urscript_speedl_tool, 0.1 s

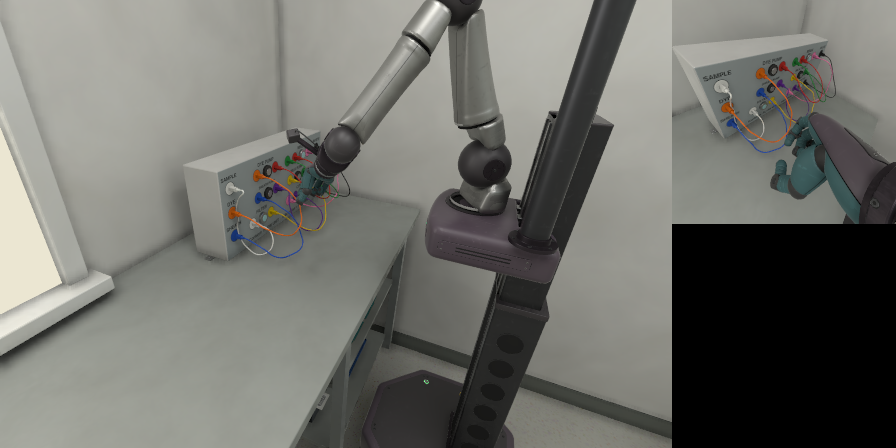R -86 357 836, -44 90 -1, -2 0 100, 13, tips 17 27 107, 17 67 108, 6 43 74, -10 40 66, -21 39 59. Base. Camera 1455, 2 45 89, 100 -4 0

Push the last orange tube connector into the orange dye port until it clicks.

halt
